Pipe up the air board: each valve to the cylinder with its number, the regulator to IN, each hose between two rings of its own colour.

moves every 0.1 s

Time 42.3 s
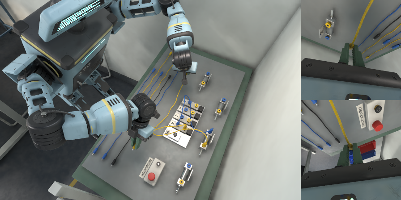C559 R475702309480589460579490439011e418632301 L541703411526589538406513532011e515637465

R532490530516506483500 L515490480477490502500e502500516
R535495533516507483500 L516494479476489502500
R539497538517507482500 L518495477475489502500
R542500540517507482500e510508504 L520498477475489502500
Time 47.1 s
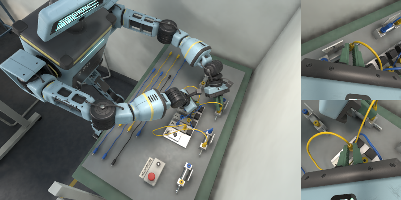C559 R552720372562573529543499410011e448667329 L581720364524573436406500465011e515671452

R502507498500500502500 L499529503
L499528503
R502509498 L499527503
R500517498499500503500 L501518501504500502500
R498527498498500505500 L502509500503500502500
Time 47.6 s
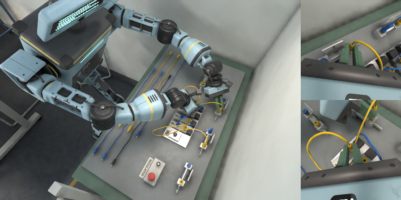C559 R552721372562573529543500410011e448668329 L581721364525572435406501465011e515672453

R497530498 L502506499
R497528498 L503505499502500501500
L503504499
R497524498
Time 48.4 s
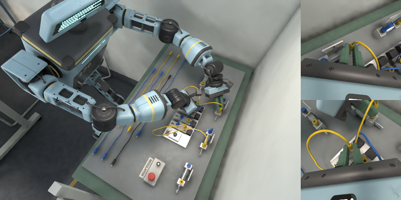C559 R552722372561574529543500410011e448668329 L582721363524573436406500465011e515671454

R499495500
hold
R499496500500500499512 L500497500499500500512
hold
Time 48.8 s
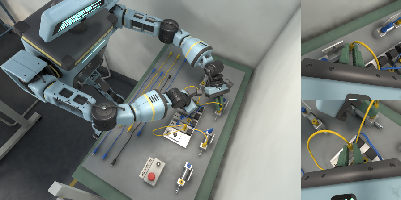C559 R552721372561574529543500410020e448667329 L582720363524573436406500465016e515670453

L499499501
hold
R499500499 L500501502
R493490497 L497491508
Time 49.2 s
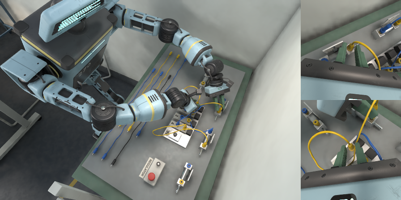C559 R552721372561573529543500410023e447667328 L581719364524573436406500465023e515670454

R485479494500500501500 L494479516
R477468490497498504500e489470479 L490469526501500500500
R470465488493497508500 L485467535502501500500
R465471486491496510500 L483473542505502500500
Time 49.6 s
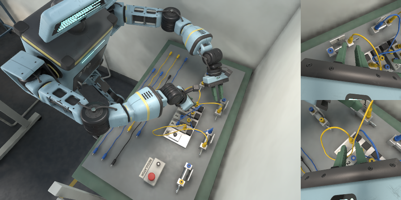C559 R545710368558577528545498411023e443655320 L578709372524574437406500465023e519662471

R463484486490496511500 L482484545509504500500
R468493486488495513500 L485494539515507499500e499481524
R474498488487494515500 L488499532520509499500e499480506
R476501490486494516500 L489501530523510499500
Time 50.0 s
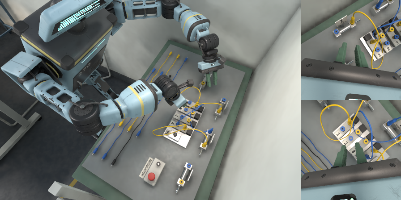C559 R529703362540590516552492415023e440646317 L571703391521585451404509474023e519654483

R475501489485494517500 L489502532524510499500
R474500488485494516500 L488501535524510499500
R473500488485494516500 L487501536523510498500
R471501487485494516500 L487501538523510498500
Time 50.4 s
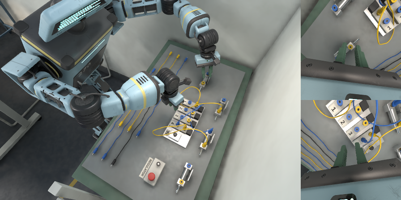C559 R518704357516599497562488423023e442640322 L566703406518596480402517493023e518648484

R471500487485493516500 L487501539524510499500
R471501487485494516500 L488501539524510499500
R473501487485494516500 L489501537523510498500
R475501488486494516500 L489501535523509498500
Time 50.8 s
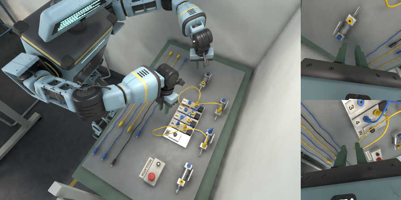C559 R507704352497598478571487431023e443637326 L561704421519598508402518512023e517643486

R476501488486494516500 L490502533523509499500e498490497
R477502489485494516500 L491502530523510499500
R478504489485494516500 L491503530523510498500
R473508487487495514500e503498507 L489507537521509498500
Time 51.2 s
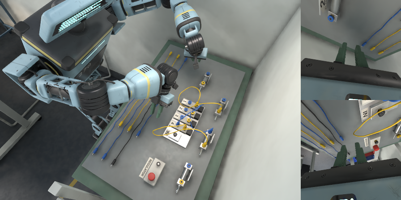C559 R495705346476586454581492442023e446637331 L556704436527588540407513533023e516640485

R466515485489495512500 L486514545519508499500
R465522484490496511500 L484521546518507499500
R468530486491496510500 L485527541517506499500
R477527489492497508500 L490525531514505499500
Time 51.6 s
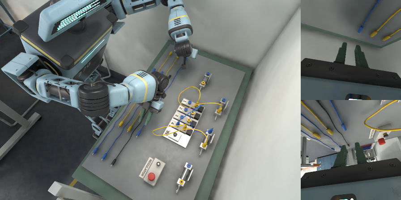C559 R481714340466572440586498449023e446639330 L550713455534573559411504546023e516642491

R484521492494498506500 L493519522510504499500
R492512497497499503500 L496510511505503500500
L499503503502501500500
R500500500
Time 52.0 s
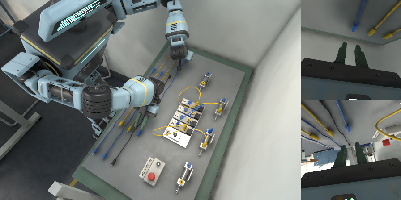C559 R476720338463567435587500451023e447643330 L548718461537567564413500550023e516644492

hold
R500501500 L500502500
R499508499 L500508502
R498515497 L501515503
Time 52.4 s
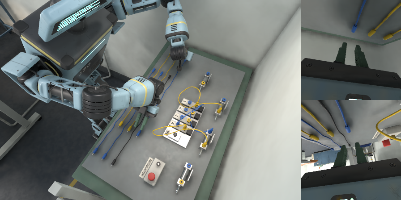C559 R476721338464567435587500450023e447643330 L548719461537567564413500550023e516645492

R498521496 L501521503
R498524495 L502523503
R498522496 L502522503
R498518497 L501519503
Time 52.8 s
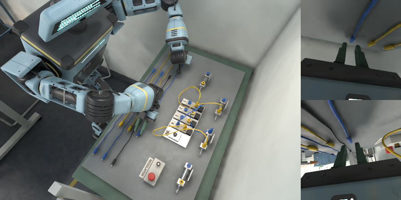C559 R475730336463567436587500450023e448649329 L549729463537567565413500550023e517650490

R499513499500500500500 L501513502
R500509499 L500509501
R500504499 L500504500
hold
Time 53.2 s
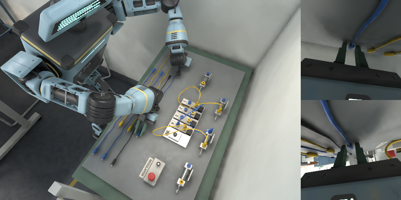C559 R475734335463567435587500450023e448652330 L549733463537567565413500550023e518652490

R499501500500500500477 L500501501500500500477
hold
hold
hold
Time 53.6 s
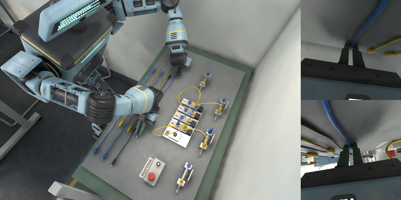C559 R475734335463567435587500450011e448652330 L550733463537567564413500550011e518652490

hold
hold
R503489502503501498500 L501489497497498501500
R505476504505502495500 L503476493493496501500
R508460506507504492500 L504461488488495500500e495477515
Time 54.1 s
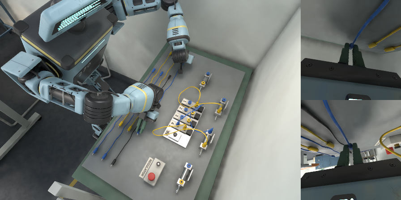C559 R476727336465572440586498449011e447648327 L550726461534571561412503546011e517650492

R510452509509504490500e485464487 L505453485486494500500e496485509
R516447513511505488500e484464490 L509449477484492501500e493477512
R522449516513505487500e485470492 L513452472481491501500e495478503
R523463517514506486500 L514463468480491501500e497486499
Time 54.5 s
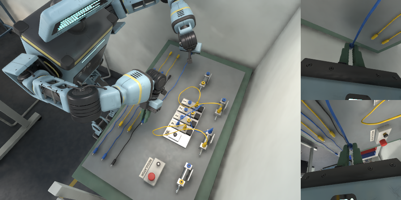C559 R484706342476586456581492441011e440634323 L554705451527585544407513533011e514640497

R524473517514506485500 L514474468479490501500
R523485516514506485500 L513486470478490500500
R522490515515506484500 L512492472477490500500
R522494516515506483500 L512494471477490501500
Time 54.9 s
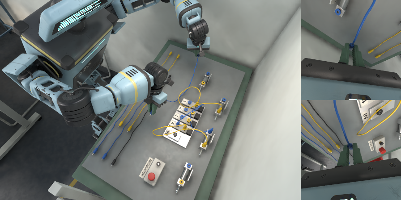C559 R494699349495597477572488432011e436631318 L560699438522596517403519513011e514639497

R524496517515506483500 L513495468477489501500
R526498518516506484500 L515497467477489501500
R527499518516506484500 L516499466477490500500
R526500518515507484500 L516501466477490500500
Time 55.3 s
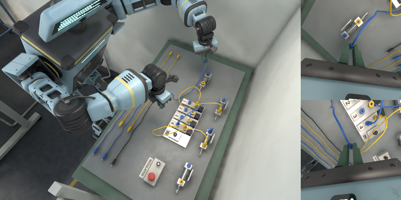C559 R504698356515599497563488423011e434635314 L566698425520598491402519494011e515643496

R525501518515506484500 L515501467477489500500
R524502516515506483500e494511489 L514501469477489501500e501510502
R523502515515506483500 L513501471477490501500
R524503516514506484500 L515504470479490500500
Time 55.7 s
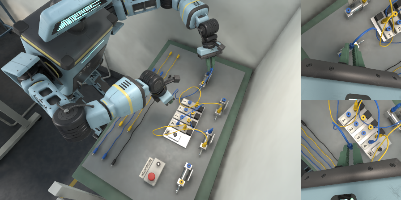C559 R516699364542589517551492415011e432640309 L572698410523588458405511470011e516648496

R526507518514506486500 L517507467480491500500
R530516520512504488500 L520515461483493500500
R532524520509504490500 L521522460487494500500
R526525516507503491500 L517524467490495500500
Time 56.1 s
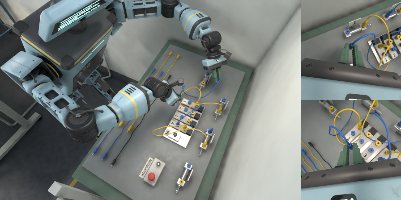C559 R527705372556579527545498411011e436650311 L580704396527578443408503460011e518656488

R517521511505502493500 L511519478492496500500
R508512506503501496500 L505511489
hold
hold
hold
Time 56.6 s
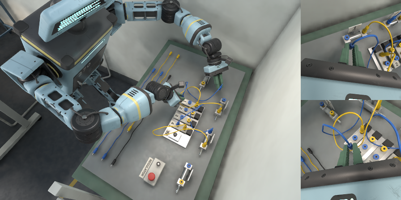C559 R532710375561573530543500410011e438656313 L583709389529574439410500457011e519661483

R508503500 L505503494
R517506502 L511506488
R523510503500501501500 L515510483500500500500
R523513503 L517512483
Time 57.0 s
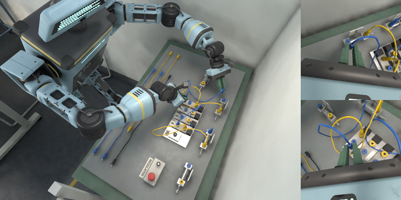C559 R538713375561574529543500410011e441658317 L587711385529574439410500457011e519663475

R518514503e512508517 L512514486
R512513502 L508513491
R506510501 L504510496
R502508500 L502507499
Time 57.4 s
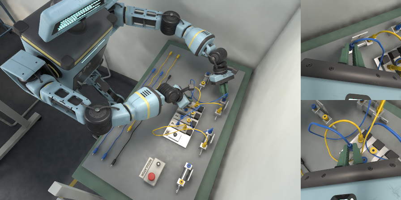C559 R544718376561574529543500410011e445662323 L591717381529574439410500457011e518668465

R500507500 L500507500
R499508500499500501500 L500508500
R499508499 L499508501
R498510499 L499509502
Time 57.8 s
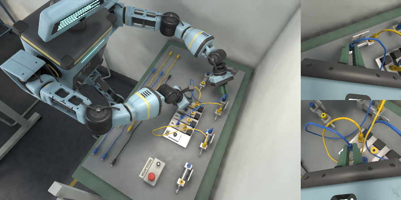C559 R544720376561574529543499410011e445663323 L591719381530573438410500457011e518669465

R499511499 L501511501502500501500
R500513500499500503500 L502513500
R500512498 L501514500
R501513497 L500513500
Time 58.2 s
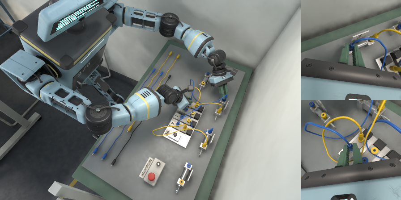C559 R544721377562573529543499410011e445663324 L591719381530573438410500457011e517670464

R500513497 L500513501
R499513498 L501513502503500502500
hold
hold
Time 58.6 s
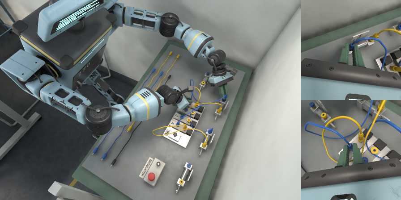C559 R544721376562573529543499410011e445664323 L591719381530573438410500457011e518670464

R501511497 L500521502504500502500
R502510497 L500529502
R502508497 L500531503
R502507497499500502500 L500529503505500503500
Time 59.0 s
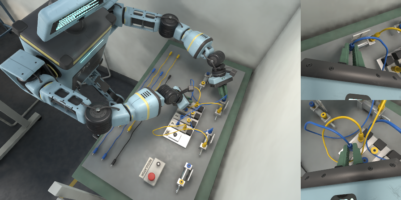C559 R544721376561573529543500410011e445664324 L591721380530572438410500456011e517671464

hold
R502509497 L499527503
R500517497499501503500 L501518502504501502500
R498526497498501504500 L502509500503501502500
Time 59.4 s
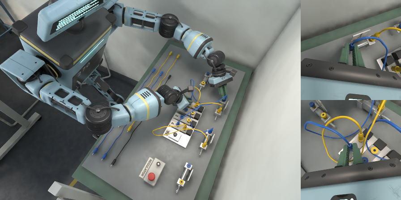C559 R544722376562573529543500410012e445664324 L591721380530572438410500457011e517671464

R498529497498500505500 L503506499502500502500
R497526497 L503505499502500501500
hold
R497524498 L503504500
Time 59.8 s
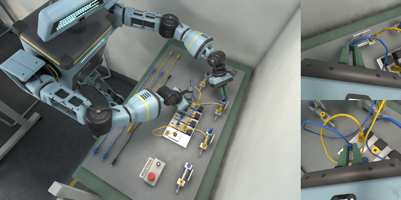C559 R544722377562572530543500410012e445665323 L591721380529573438410500457011e517671463

R498511499498500504500 L501501500
R499499499499500503500 L500498501500500500500
R499497499499500502500 L500497501
R499496500
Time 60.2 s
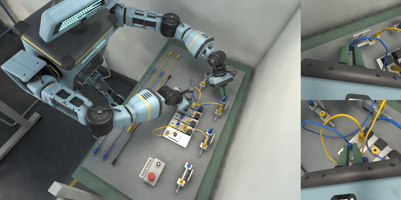C559 R544722377561574529543500410011e445665323 L591721380529573438410500457011e518670465

hold
hold
R499496499500500500512 L500497500500500500512
hold
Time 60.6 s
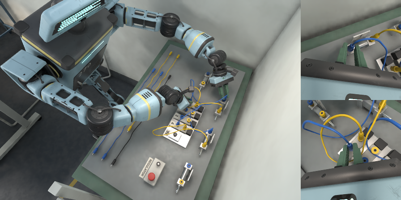C559 R544722377561574529543500410013e445664323 L592720380529573438410500457019e518670465

hold
hold
R497496498 L498497504
R490486494 L494487509
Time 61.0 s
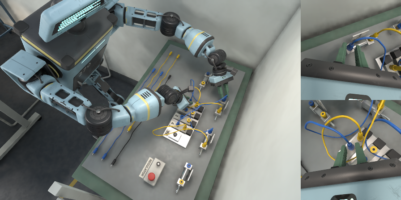C559 R543720376561574529543500410023e444663322 L591718382529573439410500457023e518669466

R482474488499500501500e488478481 L489475512502501500500e504478524
R474468479496498505500 L482470512506503500500
R468469471493497508500 L476472512510504500500
R464476465492496509500 L472479511512505500500
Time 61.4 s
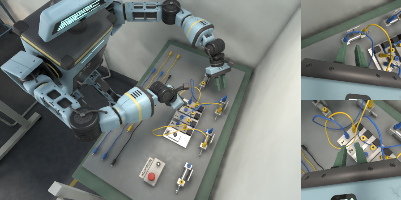C559 R533708367556579526545497411023e438652313 L584707386528578444408504460023e519658476

R463485465490496511500 L472487510515507500500
R466493467487495514500 L474494510519509500500
R468498469486494516500 L476498510521510499500
R467500468486493517500e493482497 L476500511522510499500
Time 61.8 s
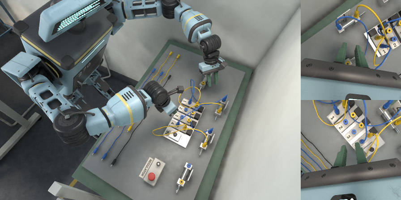C559 R516703352536592513554491416023e430645307 L571703391523591466404515476023e519649476

R465501467485493517500 L475501511523510500500
R464501465485494516500 L474501512523510500500
R466501467487495515500 L475501511520510500500
R471501471488495513500 L479500510517508500500
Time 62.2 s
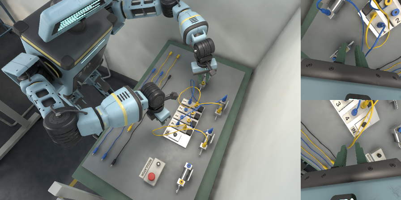C559 R501703337514599495564488424023e427638305 L560703396520598493402520496023e517643470

R481501480491497509500 L486501507512505500500
R491501491496499505500 L494501503506503500500
R498500498
hold
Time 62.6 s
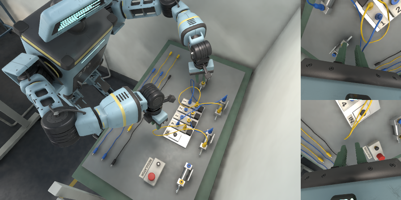C559 R498703334508599490566487426023e426637305 L558704398520598500402520501023e517642468

hold
B497502500
B489509500
B480517500
